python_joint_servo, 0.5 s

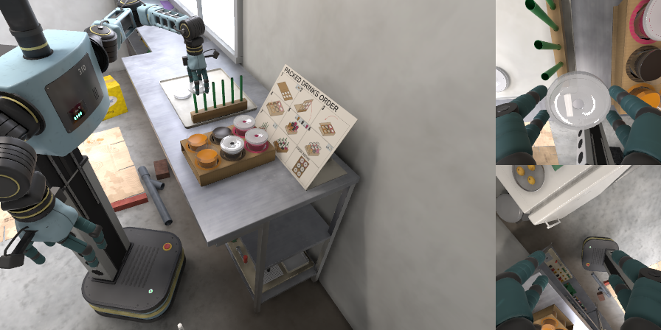R joints 129 102 -102 125 -80 116 21, 308 -412 1188, 0 0 -100, -100 -9 0, 84, tips 18 -50 132, 19 50 131, -19 50 131, -19 -50 131. L joints 74 99 -71 129 -87 91 -29, 335 381 1095, 0 1 -100, 50 -87 -1, 77, tips 19 46 131, 19 -47 131, -19 -48 131, -19 47 131. Torso joints 808. Base. Camera 673 -648 1698, -9 71 -70, 99 14 1
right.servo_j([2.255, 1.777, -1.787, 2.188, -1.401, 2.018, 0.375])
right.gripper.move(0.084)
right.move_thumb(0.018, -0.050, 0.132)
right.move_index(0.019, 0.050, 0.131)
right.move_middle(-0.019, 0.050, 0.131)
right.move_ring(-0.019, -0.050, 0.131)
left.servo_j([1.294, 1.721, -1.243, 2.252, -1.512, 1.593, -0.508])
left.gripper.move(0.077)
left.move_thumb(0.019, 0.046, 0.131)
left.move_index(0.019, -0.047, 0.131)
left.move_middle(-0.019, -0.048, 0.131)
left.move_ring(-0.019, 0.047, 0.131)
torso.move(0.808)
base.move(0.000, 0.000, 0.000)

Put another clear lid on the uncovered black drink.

right.servo_j([2.256, 1.779, -1.786, 2.189, -1.400, 2.019, 0.375])
right.move_middle(-0.019, 0.050, 0.132)
left.servo_j([1.323, 1.334, -1.238, 2.145, -1.571, 1.675, -0.671])
left.gripper.move(0.062)
left.move_thumb(0.019, 0.044, 0.131)
left.move_index(0.019, -0.043, 0.131)
left.move_middle(-0.019, -0.042, 0.131)
left.move_ring(-0.019, 0.042, 0.131)
